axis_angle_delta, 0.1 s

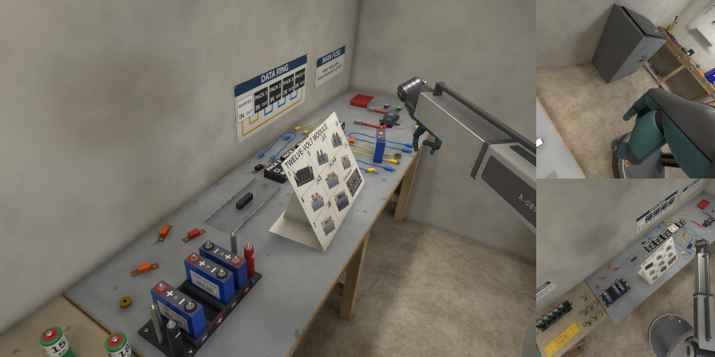R 468 -611 169, 10 3 -99, -94 -32 -10, 20, tips 15 20 122, 15 74 123, 6 36 87, -9 32 78, -18 32 70. Base. Camera 340 592 762, 46 -70 -55, -84 -54 0

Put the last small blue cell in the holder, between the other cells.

position: 0.3 -0.1 -0.2; rotation: 0.46 0.88 0.11 0.1; gripper: 2.0; thumb: 0.0 0.0 0.0; index: 0.0 0.0 0.0; middle: 0.0 0.0 0.0; ring: 0.0 0.0 0.0; little: 0.0 0.0 0.1
base: 2.7 -2.2 0.0
